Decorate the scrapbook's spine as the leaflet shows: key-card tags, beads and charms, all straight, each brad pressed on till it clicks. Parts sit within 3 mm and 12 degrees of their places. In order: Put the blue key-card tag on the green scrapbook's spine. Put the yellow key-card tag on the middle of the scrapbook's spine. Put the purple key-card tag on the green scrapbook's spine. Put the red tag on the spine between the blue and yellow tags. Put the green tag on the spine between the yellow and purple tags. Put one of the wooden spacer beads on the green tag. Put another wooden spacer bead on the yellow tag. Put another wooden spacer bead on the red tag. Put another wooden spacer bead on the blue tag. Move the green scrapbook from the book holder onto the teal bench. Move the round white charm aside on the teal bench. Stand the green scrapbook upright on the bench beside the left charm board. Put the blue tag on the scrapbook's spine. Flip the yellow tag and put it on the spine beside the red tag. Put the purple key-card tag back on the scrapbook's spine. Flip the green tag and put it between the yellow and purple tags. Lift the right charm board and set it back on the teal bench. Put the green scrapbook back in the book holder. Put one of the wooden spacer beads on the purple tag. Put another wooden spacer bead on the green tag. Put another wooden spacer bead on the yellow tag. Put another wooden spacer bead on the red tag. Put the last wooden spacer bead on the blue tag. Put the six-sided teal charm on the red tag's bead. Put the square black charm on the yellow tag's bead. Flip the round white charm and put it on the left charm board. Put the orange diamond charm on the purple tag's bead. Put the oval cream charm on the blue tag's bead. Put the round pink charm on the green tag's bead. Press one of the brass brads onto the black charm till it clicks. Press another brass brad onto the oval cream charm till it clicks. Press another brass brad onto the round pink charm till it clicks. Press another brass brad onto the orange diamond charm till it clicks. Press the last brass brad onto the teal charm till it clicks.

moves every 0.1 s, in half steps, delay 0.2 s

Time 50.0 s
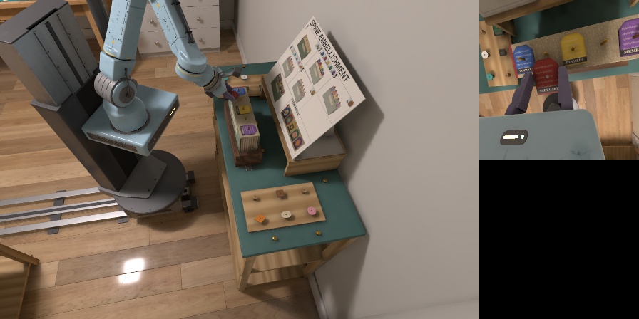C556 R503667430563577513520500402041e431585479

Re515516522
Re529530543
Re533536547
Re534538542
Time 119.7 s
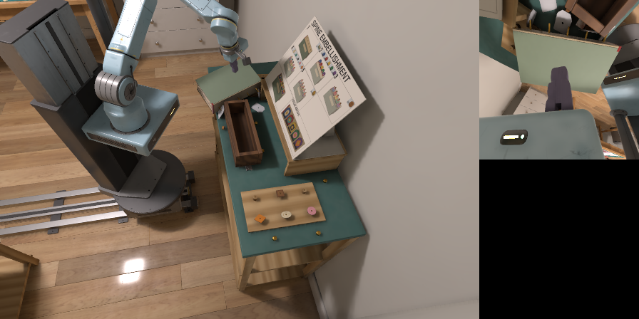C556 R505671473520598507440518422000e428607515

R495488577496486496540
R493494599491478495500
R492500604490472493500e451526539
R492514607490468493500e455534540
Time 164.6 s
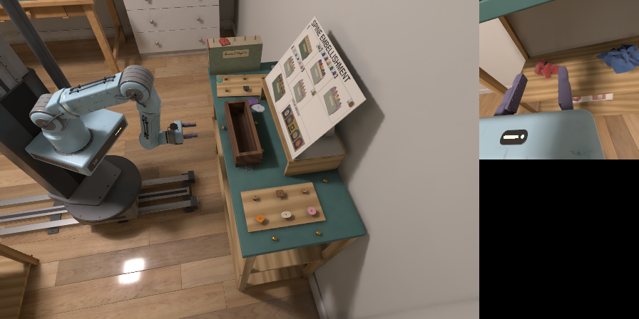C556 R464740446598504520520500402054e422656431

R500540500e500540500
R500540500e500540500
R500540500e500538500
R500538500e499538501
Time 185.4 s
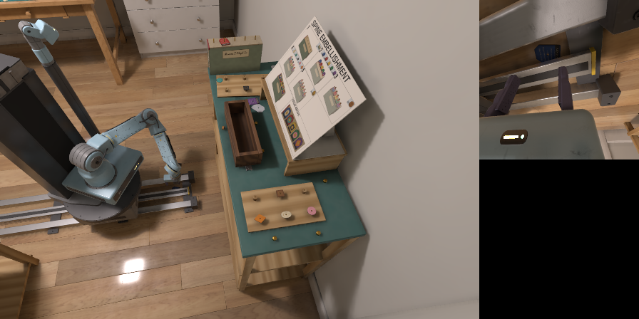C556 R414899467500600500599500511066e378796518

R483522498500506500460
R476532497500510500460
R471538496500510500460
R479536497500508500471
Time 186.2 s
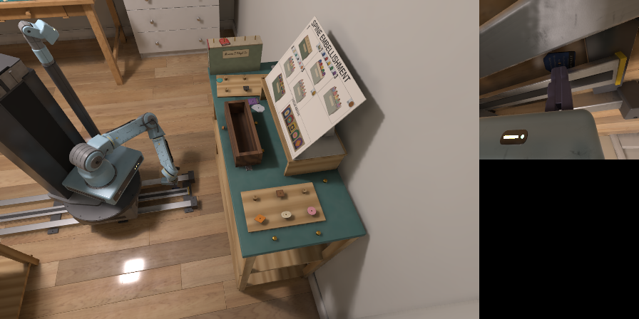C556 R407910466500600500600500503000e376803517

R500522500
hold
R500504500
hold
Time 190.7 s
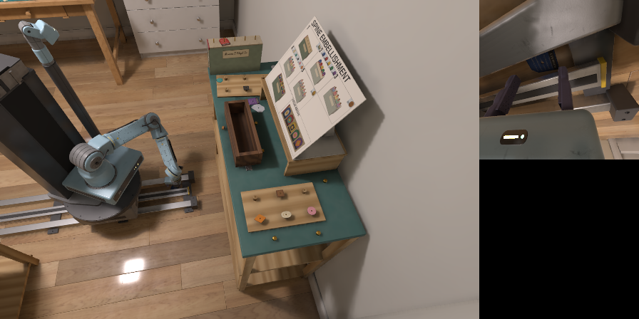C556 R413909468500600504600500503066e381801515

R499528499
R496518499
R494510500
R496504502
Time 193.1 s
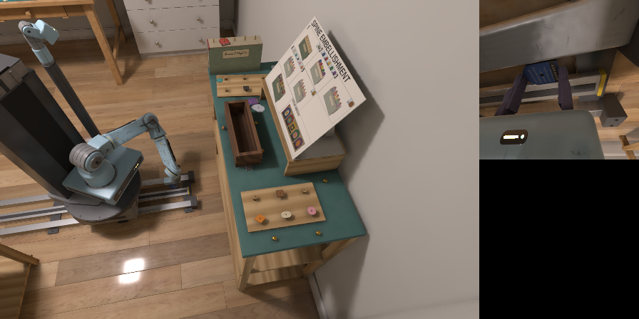C556 R412908470499600505598500520053e377803517

R517462502500520500500
R520464505500524500500e516460501
R516472504500520500500e513472498
R511480502500514500500
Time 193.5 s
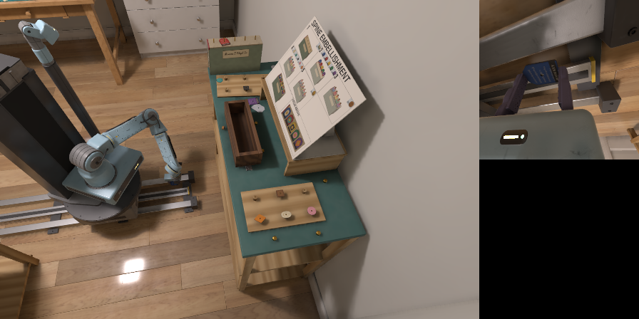C556 R415899471500600505600500508053e380795518

R506490500
hold
hold
hold
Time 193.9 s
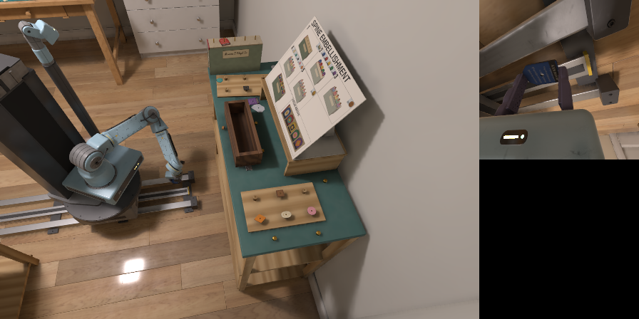C556 R416896471500600505600500499053e382790517

R502486504500508500500
R503468506500516500500
R503450508500524500500
R505440510500530500500
R505428513500536500500
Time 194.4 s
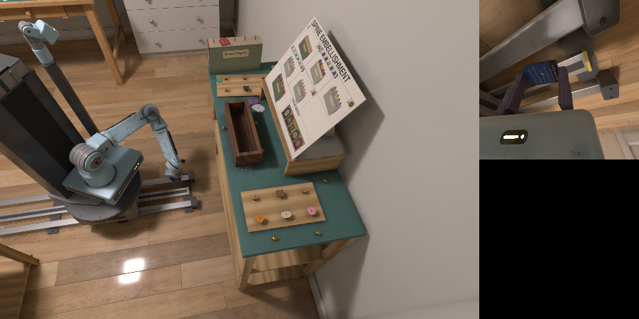C556 R417891472501600505600500491053e382786518

R505426510499538501500e500418500
R503424511499538501500e492420500
R505430513500536500500
R505428513500536500500
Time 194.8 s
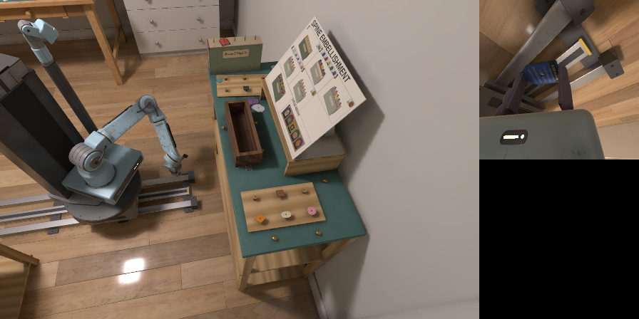C556 R418875474502600504593500464053e383769518

R506420511500538500500
R505422507500538500500
R503416506500538500500e478414485
R503412503500536500500e471418484
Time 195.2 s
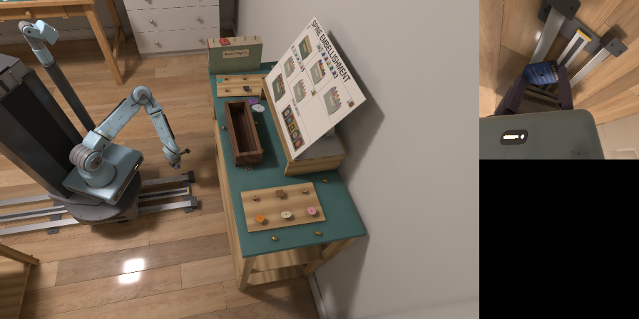C556 R419859476503600504580500440053e381751516

R506412500500534500500e469420480
R504408496500532500500e468420476
R501410493499530501500e465426476
R502410491499530501500e462430476
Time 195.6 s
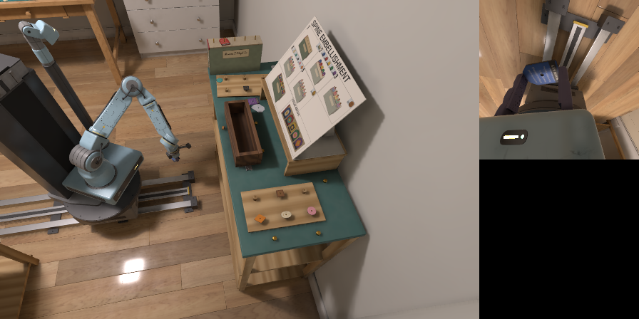C556 R420839477504600503561500421053e375732512

R502414491500528500500e461440478
R502410491500528500500e458442478
R502412491500528500500e457448479
R504412490500530500500
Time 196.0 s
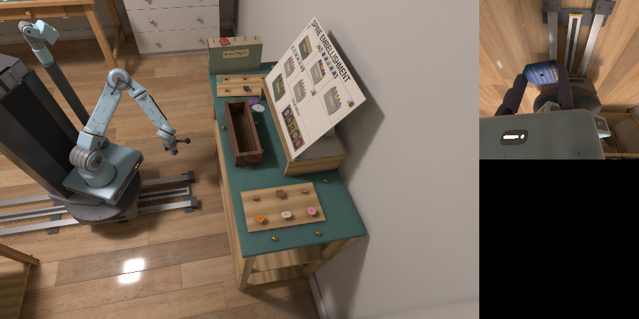C556 R420819475505600503542500409053e367716507

R504410490499530501500
R502408491499528501500
R502414491499528499500e458468483
R502412491499528499500e461474486
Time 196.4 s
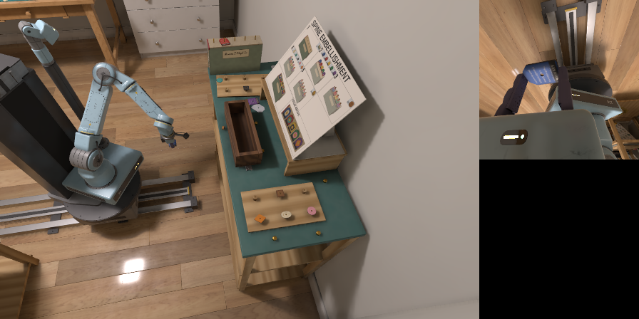C556 R421799473505600501521500402053e358705501

R502410491499528501500e465474482
R504410490500528500500e469474480
R502416491500528500500e474478481
R501426493500524500500e479482484
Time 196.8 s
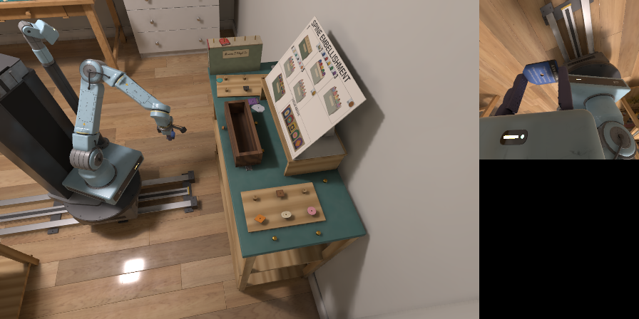C556 R422779470505600500500500400053e349698497

R501434493499520501500e484486485
R501452496499516501500
R503470497500510500500
R501486499
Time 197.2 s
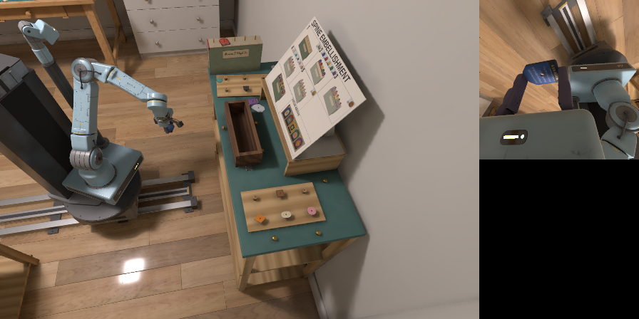C556 R422764469505600499483500402053e344693493

R500496500500502500500
hold
hold
hold
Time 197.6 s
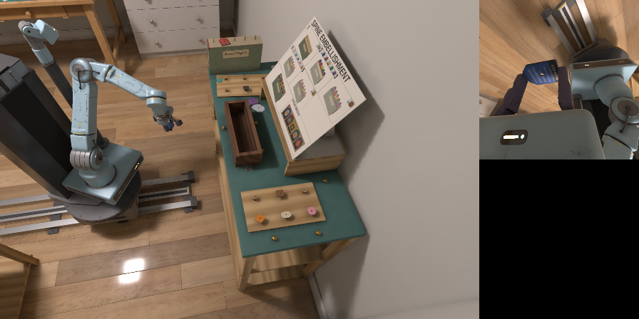C556 R422761468505600499479500402053e343692492

R500498500
R500492500e500492500
R500484500e501482501
R500478500e501476501
R500472500e500472500
R500466500e500466500
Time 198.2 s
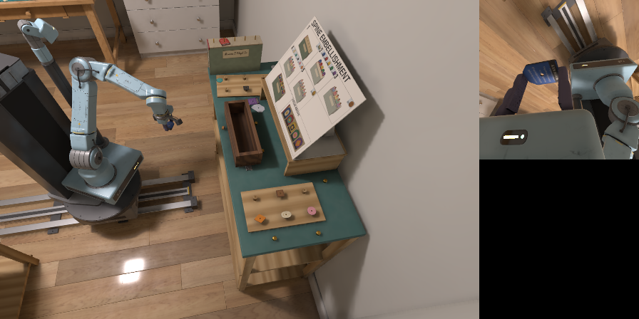C556 R422759468505600499479500402053e343691492

R500460500e500460500
R500454500e499456499
R500450500e498456496
R500450500e498456496
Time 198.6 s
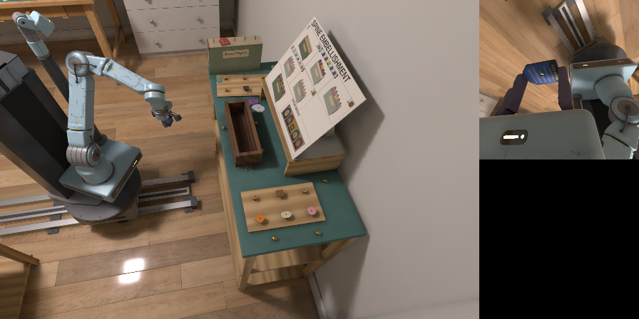C556 R422751468505600499479500402053e343683492

R500458500e500460500
R500458500e501460501
R500460500e501460501
R500458500e501458499
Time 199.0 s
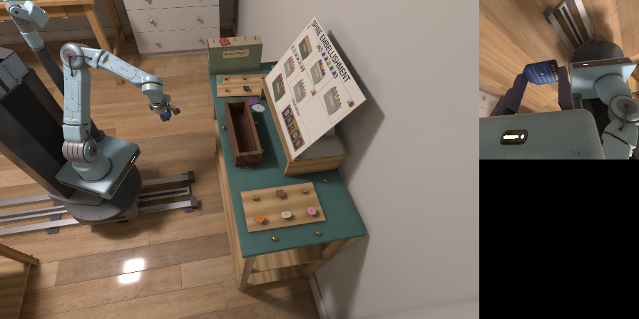C556 R422741468505600499479500402053e343674491

R500460500e501458499
R500460500e500460500
R500462500e500460500
R500458500e500458500
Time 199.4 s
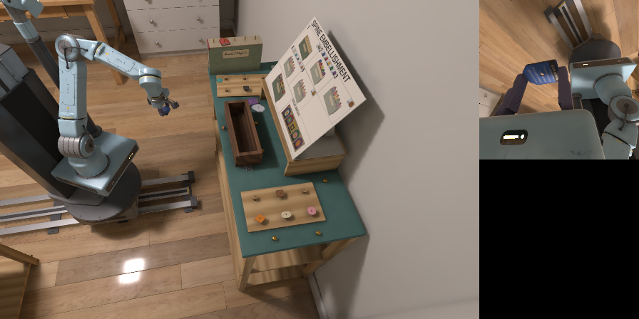C556 R422732468505600499479500402053e343664491

R500460500e501460501
R500458500e500460500
R500458500e500460500
R500460500e500460500
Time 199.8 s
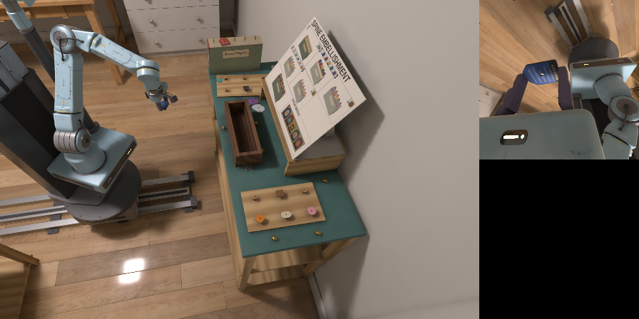C556 R422723468505600499479500402053e343656491

R500462500e500460500
R500462500e500460500
R500462500e500460500
R500456500e500458500
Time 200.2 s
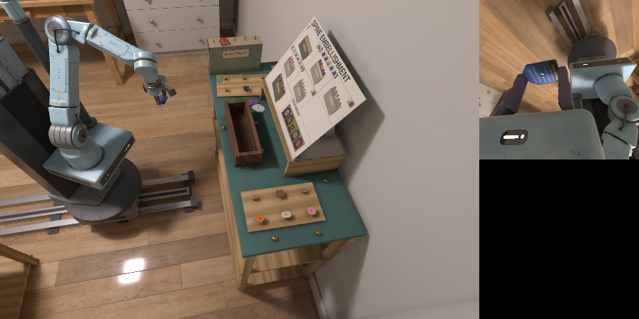C556 R422714468505600499479500402053e343647491

R500456500e500458500
R500462500e500460500
R500462500e501460501
R500458500e500458500
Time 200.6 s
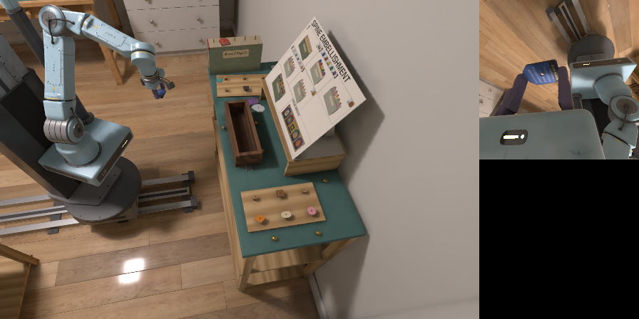C556 R422705468505600499479500402053e342638491

R500460500e500458500
R500460500e500458500
R500456500e500458500
R500456500e500460500
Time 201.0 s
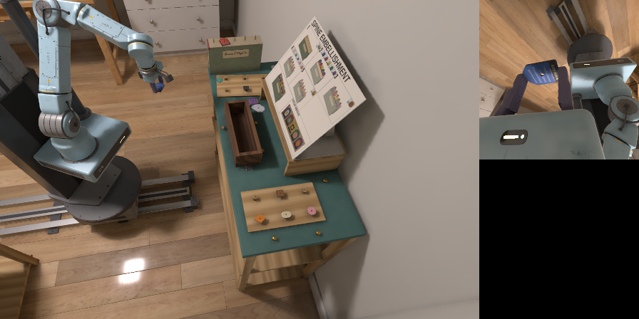C556 R422696468505600499479500402053e343629491

R500460500e500458500
R500460500e501458499
R500460500e500460500
R500460500e500460500
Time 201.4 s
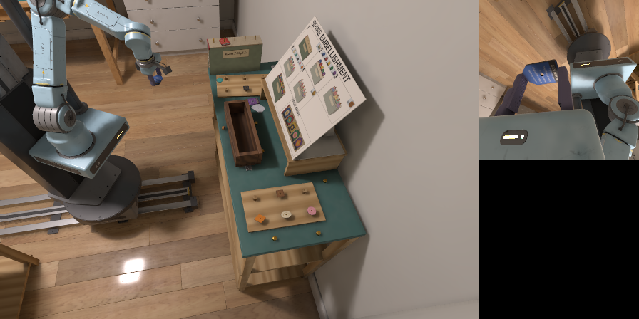C556 R422687468505600499479500402053e343619491

R500460500e500460500
R500460500e500462500
R500460500e500462500
R500462500e500460500
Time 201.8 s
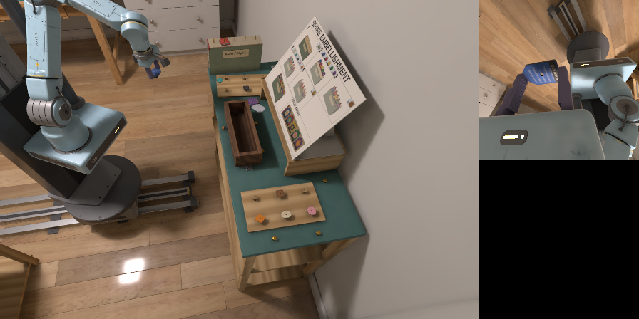C556 R422678468505600499479500402053e343611491

R500462500e501460501
R500460500e501460501
R500464500e501460501
R500470500e503462503
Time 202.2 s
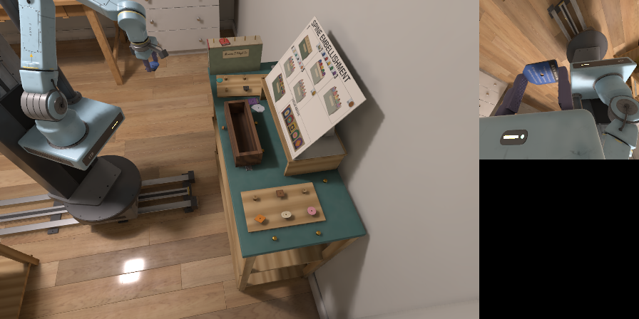C556 R422669468505600499479500402053e343602492

R500476500e503470503
R500482500e501480501
R500488500e500488500
hold
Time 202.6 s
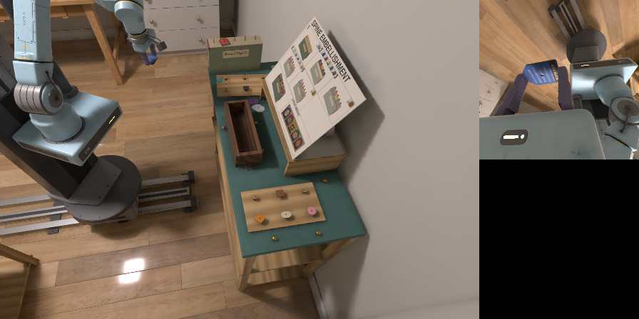C556 R422662468505600499479500402053e343594492

hold
hold
hold
B502501502
B510505510
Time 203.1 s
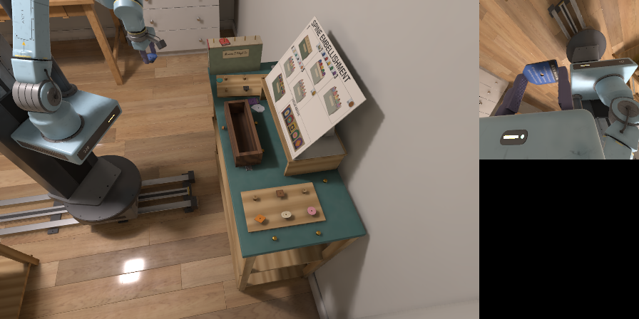C556 R422661468505600499479500402053e343593492

B521511520
B531517530
B541521539
B548522545
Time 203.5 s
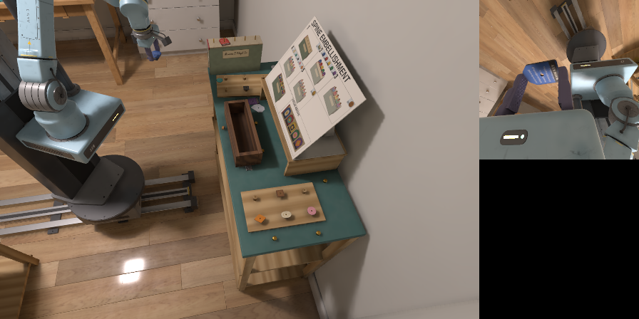C556 R427661474505600499483500401053e346592494

B555524551
B559523554
B560520554
B559518552
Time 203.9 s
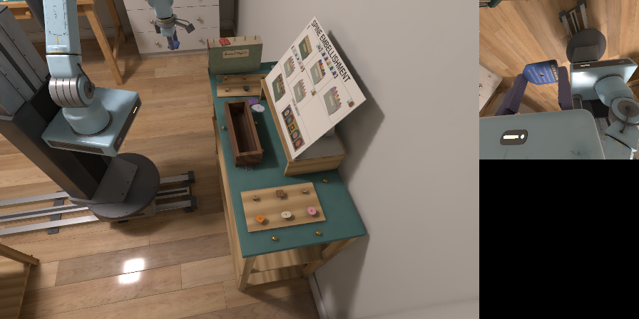C556 R445661494505600499497500400053e360592502

B555514549
B548510543
B539507535
B528504525
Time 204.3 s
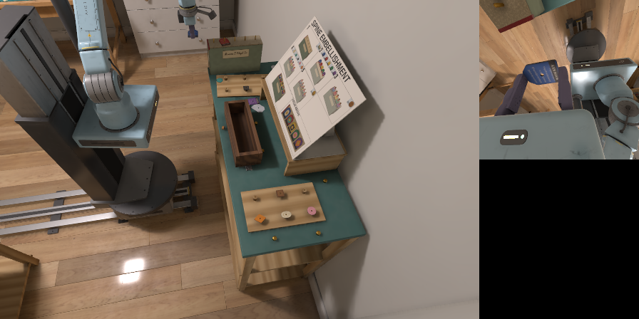C556 R461661514505600500513499401053e377593509

B517502514
hold
hold
hold
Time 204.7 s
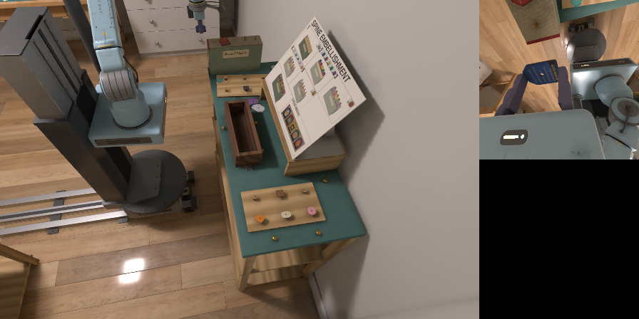C556 R468661522505600501519500402053e385592512

hold
hold
hold
R509512502
R519526503
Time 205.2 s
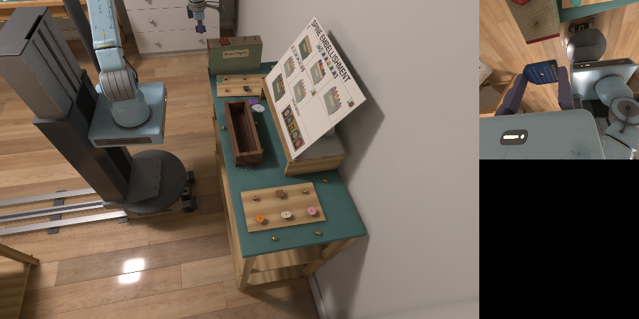C556 R467661521505600501519500402053e385592512

R524536506
R524536506
R521530503
R516522504
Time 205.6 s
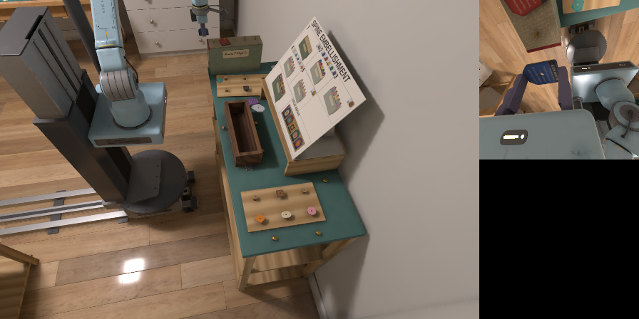C556 R471666522505600501519500402053e389595515

R507512501
hold
hold
hold
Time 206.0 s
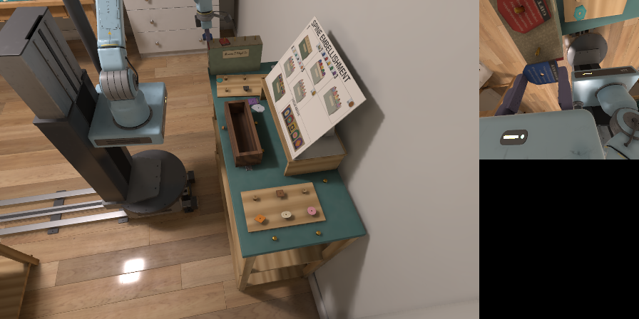C556 R474671523505600501519500402053e393597518

hold
R504500501
R509500502
R511500502
R511498502
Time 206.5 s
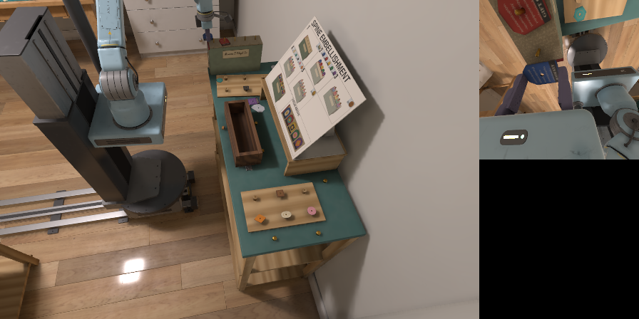C556 R475671523505600501519500402053e393597519

R513498504
R511500502
R511500502
R511502502
